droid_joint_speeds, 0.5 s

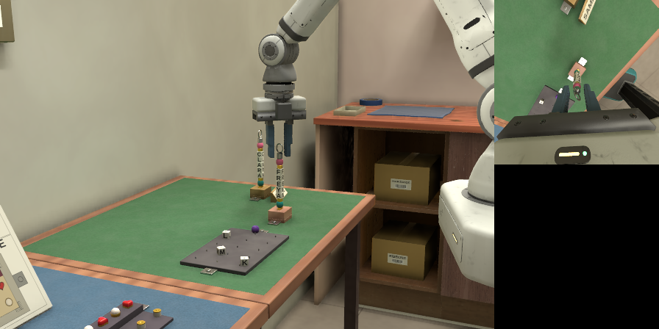R joints 24 25 112 0 43 -136, 503 -197 159, 0 0 -100, -92 -38 0, 26. Torso joints 572. Base. Camera 358 1130 430, 16 -96 -22, -99 -16 -2

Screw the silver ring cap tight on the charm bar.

[0.00, 0.00, 0.00, 0.00, 0.00, -1.02, 0.76, 0.000, 0.000, 0.000, 0.000]
